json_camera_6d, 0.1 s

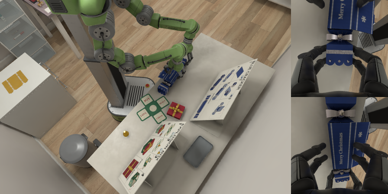R 190 -160 1306, 1 38 92, -83 -51 22, 67, tips 18 -41 143, 18 42 142, -18 41 142, -18 -41 143. L 257 -248 1378, -13 75 65, -86 -41 31, 52, tips 19 34 146, 18 -34 146, -18 -34 146, -18 34 146. Base. Camera 1183, -9 -44 -90
{"right": {"position": [0.190, -0.160, 1.306], "rotation": [-0.558, 0.769, -0.312, -0.830, -0.513, 0.218], "gripper": 0.067, "thumb": [0.018, -0.041, 0.143], "index": [0.018, 0.042, 0.142], "middle": [-0.018, 0.041, 0.142], "ring": [-0.018, -0.041, 0.143]}, "left": {"position": [0.257, -0.248, 1.378], "rotation": [-0.498, 0.518, -0.696, -0.858, -0.414, 0.305], "gripper": 0.052, "thumb": [0.019, 0.034, 0.146], "index": [0.018, -0.034, 0.146], "middle": [-0.018, -0.034, 0.146], "ring": [-0.018, 0.034, 0.146]}, "base": [0.000, 0.000, 0.000]}

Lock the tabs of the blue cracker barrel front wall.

{"right": {"position": [0.189, -0.159, 1.308], "rotation": [-0.558, 0.769, -0.313, -0.830, -0.511, 0.223], "gripper": 0.066, "thumb": [0.018, -0.041, 0.143], "index": [0.018, 0.041, 0.142], "middle": [-0.018, 0.041, 0.142], "ring": [-0.018, -0.041, 0.143]}, "left": {"position": [0.257, -0.247, 1.380], "rotation": [-0.496, 0.519, -0.696, -0.859, -0.412, 0.305], "gripper": 0.037, "thumb": [0.019, 0.025, 0.145], "index": [0.017, -0.024, 0.144], "middle": [-0.019, -0.022, 0.144], "ring": [-0.018, 0.022, 0.145]}, "base": [0.000, 0.000, 0.000]}
